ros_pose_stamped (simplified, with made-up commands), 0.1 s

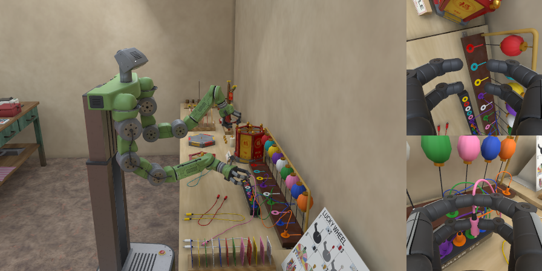R 668 -108 153, 85 -49 -18, -47 -87 15, 0, tips 19 -6 131, 18 5 131, -18 11 129, -18 -11 129. L 597 357 298, 49 16 -86, 87 -11 48, 28, tips 18 22 131, 18 -22 131, -18 -22 131, -18 22 131. Base. Camera 564 -1801 1019, -7 94 -34, 100 8 0
right_pose: {position: {x: 0.6680, y: -0.1083, z: 0.1533}, orientation: {x: 0.757, y: -0.139, z: 0.602, w: 0.212}}
right_gripper: {position: 0.0000}
right_thumb: {thumb_x: 0.0185, thumb_y: -0.0060, thumb_z: 0.1311}
right_index: {index_x: 0.0184, index_y: 0.0052, index_z: 0.1312}
right_middle: {middle_x: -0.0184, middle_y: 0.0106, middle_z: 0.1287}
right_ring: {ring_x: -0.0184, ring_y: -0.0107, ring_z: 0.1288}
left_pose: {position: {x: 0.5966, y: 0.3572, z: 0.2980}, orientation: {x: 0.705, y: 0.657, z: 0.242, w: 0.114}}
left_gripper: {position: 0.0281}
left_thumb: {thumb_x: 0.0184, thumb_y: 0.0220, thumb_z: 0.1306}
left_index: {index_x: 0.0184, index_y: -0.0221, index_z: 0.1309}
left_middle: {middle_x: -0.0184, middle_y: -0.0221, middle_z: 0.1309}
left_ring: {ring_x: -0.0184, ring_y: 0.0221, ring_z: 0.1309}
base: {forward: 0.0000, left: 0.0000, turn_left: 0.000}

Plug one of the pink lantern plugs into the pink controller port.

right_pose: {position: {x: 0.6865, y: -0.0553, z: 0.1365}, orientation: {x: 0.703, y: -0.123, z: 0.688, w: 0.135}}
right_thumb: {thumb_x: 0.0184, thumb_y: 0.0169, thumb_z: 0.1089}
right_index: {index_x: 0.0184, index_y: -0.0288, index_z: 0.0963}
right_middle: {middle_x: -0.0184, middle_y: -0.0202, middle_z: 0.1021}
right_ring: {ring_x: -0.0184, ring_y: 0.0210, ring_z: 0.1022}
left_pose: {position: {x: 0.5968, y: 0.3575, z: 0.2977}, orientation: {x: 0.705, y: 0.657, z: 0.242, w: 0.114}}
left_gripper: {position: 0.0285}
left_thumb: {thumb_x: 0.0184, thumb_y: 0.0221, thumb_z: 0.1311}
left_index: {index_x: 0.0184, index_y: -0.0220, index_z: 0.1310}
left_middle: {middle_x: -0.0184, middle_y: -0.0220, middle_z: 0.1310}
left_ring: {ring_x: -0.0184, ring_y: 0.0219, ring_z: 0.1312}
base: {forward: 0.0001, left: 0.0001, turn_left: 0.000}
